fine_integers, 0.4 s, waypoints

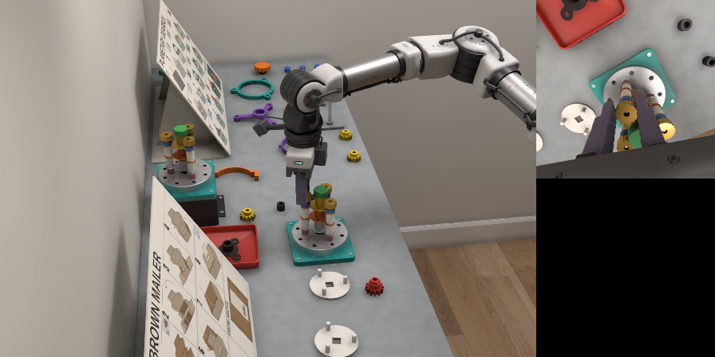R 708 -230 926, 0 0 -100, -31 -95 0, 24. Base. Camera 900 930 1740, -9 -83 -55, -99 12 -3
70846,-23009,92611,-31018,4855,12,2373,0,0,0

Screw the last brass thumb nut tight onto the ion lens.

70753,-23178,92605,-28824,12444,9,3873,-7,5,2
